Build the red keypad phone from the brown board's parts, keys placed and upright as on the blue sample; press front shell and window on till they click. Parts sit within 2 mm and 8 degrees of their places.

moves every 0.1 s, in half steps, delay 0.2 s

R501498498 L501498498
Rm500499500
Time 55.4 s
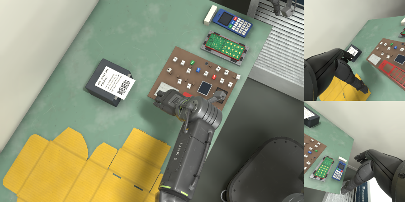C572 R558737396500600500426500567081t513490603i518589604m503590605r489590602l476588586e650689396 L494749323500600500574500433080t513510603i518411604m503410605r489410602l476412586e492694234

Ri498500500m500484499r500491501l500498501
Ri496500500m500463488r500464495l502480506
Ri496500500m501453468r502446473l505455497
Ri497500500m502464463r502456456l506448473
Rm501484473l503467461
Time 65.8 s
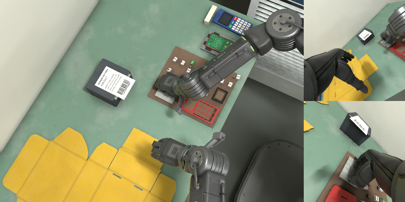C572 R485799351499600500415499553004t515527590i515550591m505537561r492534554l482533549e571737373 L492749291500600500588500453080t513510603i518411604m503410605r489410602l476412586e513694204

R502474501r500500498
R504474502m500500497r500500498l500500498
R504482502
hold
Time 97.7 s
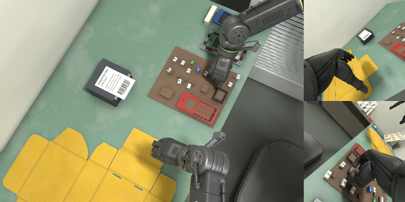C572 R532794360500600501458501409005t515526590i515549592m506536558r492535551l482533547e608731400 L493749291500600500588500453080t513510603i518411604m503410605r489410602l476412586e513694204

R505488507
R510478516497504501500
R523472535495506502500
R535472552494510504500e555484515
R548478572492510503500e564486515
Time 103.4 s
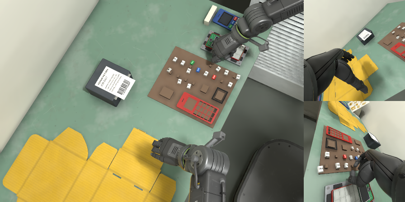C572 R531791376495600496406494465005t515527591i515552591m506536562r492534556l482533550e623726404 L493749291500600500588500453080t513510603i518411604m503410605r489410602l476412586e513694204

R446504461502548501500
R446504461502548501500
R446506461502548501500
R447508462503548499500e423528466
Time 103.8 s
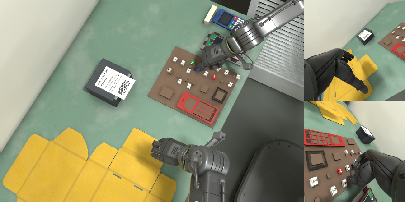C572 R521792368495600498400495492005t515527591i515552591m506536562r492534556l482533550e612730401 L493749291500600500588500453080t513510603i518411604m503410605r489410602l476412586e513694204

R449512462501548498500e421526460
R455512465501546498500
R465514472501540498500
R474514481503530499500
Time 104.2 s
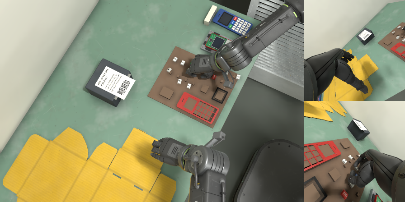C572 R511793362495600500402495521005t515527591i515552591m506536562r492534556l482533550e599735396 L493749291500600500588500453080t513510603i518411604m503410605r489410602l476412586e513694204

R485516489503518499500
R492514494502508501500
R497510496
hold
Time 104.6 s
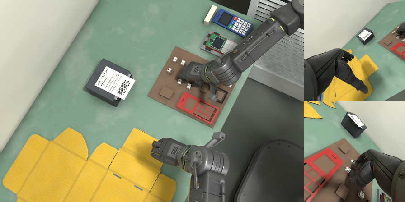C572 R505796358496600502408496540005t515527591i515552591m506536562r492534556l482533550e591739390 L492749291500600500588500453080t513510603i518411604m503410605r489410602l476412586e513694204

hold
hold
R502506496
R498512495
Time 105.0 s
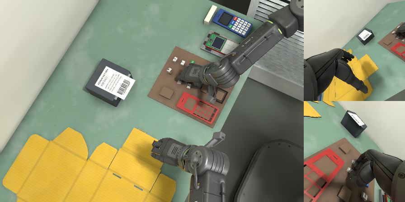C572 R504797357496600502409496541005t515527591i515552591m506536562r492534556l482533550e590740389 L493749291500600500588500453080t513510603i518411604m503410605r489410602l476412586e513694204

R498516495
R499514497
hold
R503504499
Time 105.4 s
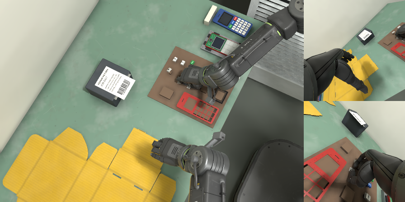C572 R504799357496600502409496541005t515527591i515552591m506536562r492534556l482533550e589741388 L492749291500600500588500453080t513510603i518411604m503410605r489410602l476412586e513694204

hold
hold
hold
Rt500505500i500496501
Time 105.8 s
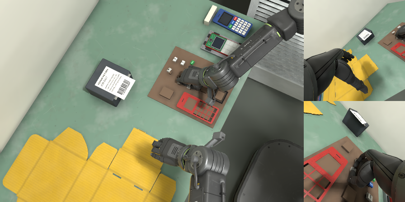C572 R504800357496600502409496541005t515527591i515552591m506536562r492534556l482533550e589741388 L493749291500600500588500453080t513510603i518411604m503410605r489410602l476412586e513694204

hold
Ri500495500
Rt500499500i500498500
Rt501501498i501497498m500500499r500500499l500500499
Rm500500498r500500497l500500498
R502498501t500503498i500497498m500500497
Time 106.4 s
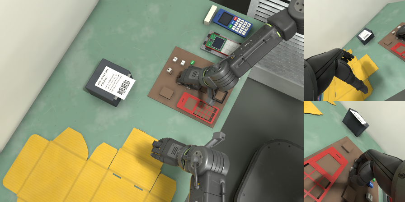C572 R504800357496600502409496541000t514530591i515549593m506536562r492534556l482533550e589741388 L493749291500600500588500453080t513510603i518411604m503410605r489410602l476412586e513694204

R502494501i500497499l500500498
R503486499m500500498r500500498
R503476499l500501498
R503474499
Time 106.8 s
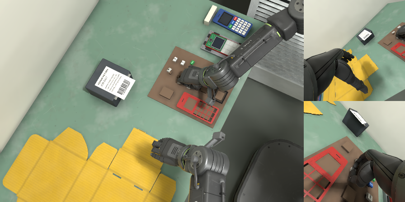C572 R504800357496600502409496541000t515529590i515548592m506536560r492534553l482533548e589741388 L492749291500600500588500453080t513510603i518411604m503410605r489410602l476412586e513694204

hold
hold
hold
hold
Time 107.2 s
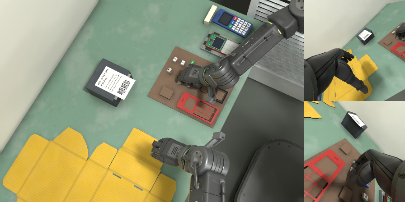C572 R504797357496600502409495541000t514529590i515548592m506536558r492534552l482534546e589740389 L493749291500600500588500453080t513510603i518411604m503410605r489410602l476412586e513694204

R507486503499502497500
R518476509500504496500
R538468523501506494500e522472524
R561468536502508492500
R581470548503508490500
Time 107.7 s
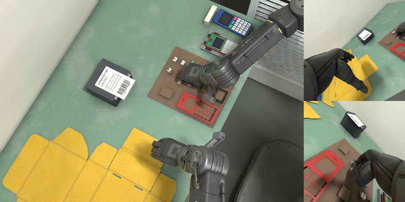C572 R505795357497600502409497542000t514529590i515548592m506536558r492534552l482534546e590739390 L492749291500600500588500453080t513510603i518411604m503410605r489410602l476412586e513694204

R598476555501508489500
R606484562501510489500
R608492562501510489500
R606500562502510487500
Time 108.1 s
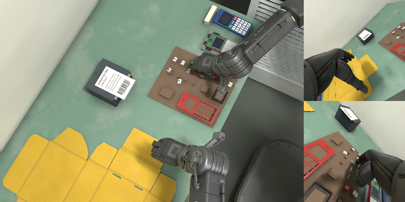C572 R518790365502600503411500546000t514529590i515548592m506536558r492534552l482534546e600734396 L493749291500600500588500453080t513510603i518411604m503410605r489410602l476412586e513694204

R601506557502508487500e589482523
R586514548501508489500e576482517
R569520537500506491500
R545524526
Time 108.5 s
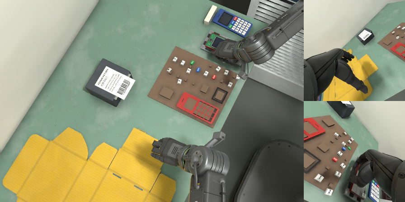C572 R536789375508600503414506551000t514529590i515548592m506536558r492534552l482534546e617731402 L493749291500600500588500453080t513510603i518411604m503410605r489410602l476412586e513694204

R526524515
R513520506
R506514501
R504510500
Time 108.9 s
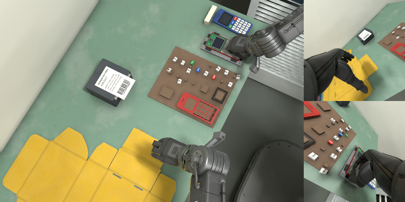C572 R546793381512599503416509553000t514529590i515548592m506536558r492534552l482534546e625730403 L493749291500600500588500453080t513510603i518411604m503410605r489410602l476412586e513694204

R504508497
R502504496
R497502496
R497500496
